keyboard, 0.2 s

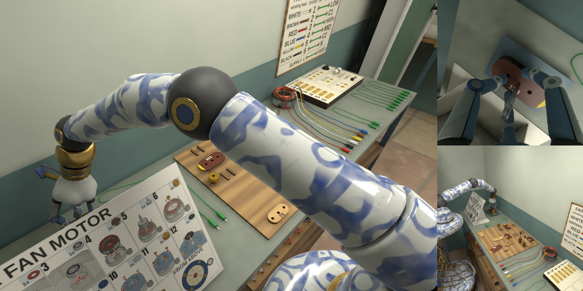R -352 547 339, -25 94 -24, 66 35 66, 36, tips 0 -14 147, 29 15 150, -30 14 149. Base. Camera 632, 0 65 76, 100 0 0

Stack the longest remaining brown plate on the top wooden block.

> d1 f8 x15
